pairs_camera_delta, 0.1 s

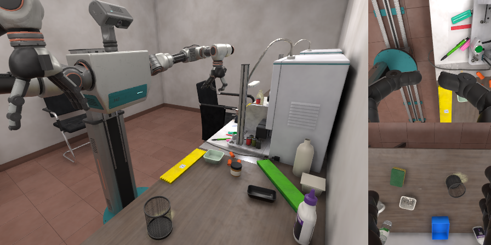R -323 -25 452, 5 93 37, 51 -35 79, 126, tips 0 -75 145, 23 74 147, 0 74 147, -23 74 147. L 205 -197 1153, 4 93 37, 69 24 -68, 18, tips 0 19 129, 23 -103 129, 0 -17 131, -23 -103 129. Base. Camera 538, -5 -93 -37

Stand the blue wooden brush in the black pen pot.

R: position x=+0 y=+0 z=+0 thumb thumb_x=+0 thumb_y=+0 thumb_z=+0 | L: position x=+21 y=+22 z=+28 rotation rx=-2.0 ry=-17.5 rz=-7.1 thumb thumb_x=+0 thumb_y=+0 thumb_z=+0 index index_x=+0 index_y=-1 index_z=-1 middle middle_x=+0 middle_y=-1 middle_z=+0 ring ring_x=+0 ring_y=-1 ring_z=-1 | base forward=+0 left=+0 turn_left=+0.0
